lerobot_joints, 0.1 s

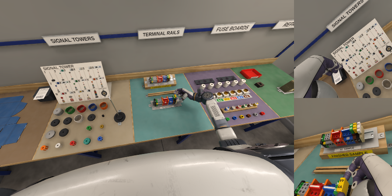R joints 7 31 2 75 95 -59 -11, 541 -291 80, 0 85 -53, 100 0 0, 13, tips 16 27 107, 17 65 108, 6 45 63, -10 43 56, -22 41 51. L joints -44 83 90 108 92 -99 12, 378 506 522, 0 0 -100, -100 0 0, 96, tips 15 12 123, 21 -106 124, 4 -106 125, -13 -107 122, -28 -104 102. Torso joints 822. Base. Head -9 54. Camera 122 -11 703, 58 -9 -81, -15 -99 0
{"right_j1.pos": 6.8, "right_j2.pos": 31.2, "right_j3.pos": 2.2, "right_j4.pos": 74.9, "right_j5.pos": 94.6, "right_j6.pos": -58.8, "right_j7.pos": -10.7, "right_grip.pos": 14, "right_thumb_x.pos": 16.5, "right_thumb_y.pos": 26.9, "right_thumb_z.pos": 106.8, "right_index_x.pos": 17.3, "right_index_y.pos": 65.3, "right_index_z.pos": 108.4, "right_middle_x.pos": 6.5, "right_middle_y.pos": 45.1, "right_middle_z.pos": 63.1, "right_ring_x.pos": -9.9, "right_ring_y.pos": 42.8, "right_ring_z.pos": 56.4, "right_little_x.pos": -22.0, "right_little_y.pos": 41.5, "right_little_z.pos": 51.3, "left_j1.pos": -43.7, "left_j2.pos": 83.0, "left_j3.pos": 90.2, "left_j4.pos": 108.5, "left_j5.pos": 92.0, "left_j6.pos": -99.3, "left_j7.pos": 11.6, "left_grip.pos": 100, "left_thumb_x.pos": 15.0, "left_thumb_y.pos": 12.0, "left_thumb_z.pos": 123.1, "left_index_x.pos": 21.1, "left_index_y.pos": -105.6, "left_index_z.pos": 124.2, "left_middle_x.pos": 4.0, "left_middle_y.pos": -106.2, "left_middle_z.pos": 125.3, "left_ring_x.pos": -12.6, "left_ring_y.pos": -106.9, "left_ring_z.pos": 121.5, "left_little_x.pos": -28.2, "left_little_y.pos": -104.4, "left_little_z.pos": 102.2, "t1.pos": 821.5, "forward.pos": 0.0, "left.pos": 0.0, "turn_left.pos": 0.0, "pan.pos": -8.5, "tilt.pos": 54.4}

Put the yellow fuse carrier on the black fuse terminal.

{"right_j1.pos": 6.8, "right_j2.pos": 30.9, "right_j3.pos": 2.1, "right_j4.pos": 74.5, "right_j5.pos": 94.4, "right_j6.pos": -58.4, "right_j7.pos": -10.4, "right_grip.pos": 0, "right_thumb_x.pos": 16.7, "right_thumb_y.pos": 37.7, "right_thumb_z.pos": 102.5, "right_index_x.pos": 19.4, "right_index_y.pos": 52.5, "right_index_z.pos": 102.6, "right_middle_x.pos": 6.5, "right_middle_y.pos": 45.3, "right_middle_z.pos": 62.8, "right_ring_x.pos": -10.0, "right_ring_y.pos": 43.0, "right_ring_z.pos": 56.0, "right_little_x.pos": -21.7, "right_little_y.pos": 41.5, "right_little_z.pos": 51.9, "left_j1.pos": -43.7, "left_j2.pos": 83.1, "left_j3.pos": 90.2, "left_j4.pos": 108.4, "left_j5.pos": 92.0, "left_j6.pos": -99.3, "left_j7.pos": 11.6, "left_grip.pos": 100, "left_thumb_x.pos": 15.0, "left_thumb_y.pos": 12.0, "left_thumb_z.pos": 123.1, "left_index_x.pos": 21.1, "left_index_y.pos": -105.7, "left_index_z.pos": 124.2, "left_middle_x.pos": 4.0, "left_middle_y.pos": -106.2, "left_middle_z.pos": 125.3, "left_ring_x.pos": -12.6, "left_ring_y.pos": -106.9, "left_ring_z.pos": 121.5, "left_little_x.pos": -28.2, "left_little_y.pos": -104.4, "left_little_z.pos": 102.2, "t1.pos": 821.5, "forward.pos": 0.0, "left.pos": 0.0, "turn_left.pos": 0.0, "pan.pos": -8.4, "tilt.pos": 54.4}
